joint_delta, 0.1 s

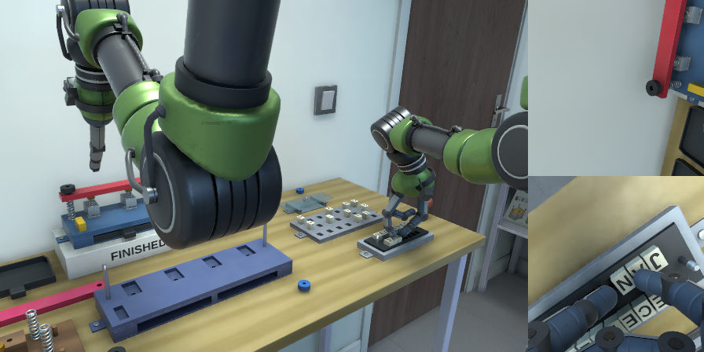R joints 19 -7 95 -32 -94 -81, 373 -363 45, 4 12 -99, 48 87 13, 0, tips 0 -8 145, 12 21 146, -12 -22 98. L joints 0 9 113 0 -105 0, 636 221 302, 83 0 -55, -55 0 -83, 126, tips 0 75 145, 12 -74 147, -12 -74 147. Torso joints 842. Base. Camera -135 384 471, 77 -55 -34, -58 -82 2

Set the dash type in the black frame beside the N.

R482517505496471500500t500500500i500500500m500500500 B500500500
